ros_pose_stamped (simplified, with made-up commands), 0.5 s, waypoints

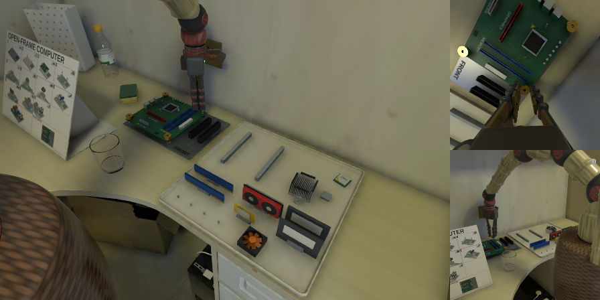R 757 -83 847, -1 0 -100, 95 30 -1, 22. Base. Camera -2 -407 1379, 70 21 -68, 29 -96 0
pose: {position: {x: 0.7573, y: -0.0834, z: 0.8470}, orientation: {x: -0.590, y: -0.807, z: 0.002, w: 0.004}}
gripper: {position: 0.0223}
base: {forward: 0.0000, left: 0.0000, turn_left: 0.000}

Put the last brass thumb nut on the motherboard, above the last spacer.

pose: {position: {x: 0.7591, y: -0.0935, z: 0.8439}, orientation: {x: -0.590, y: -0.807, z: 0.003, w: 0.004}}
gripper: {position: 0.0188}
base: {forward: 0.0001, left: 0.0000, turn_left: 0.000}
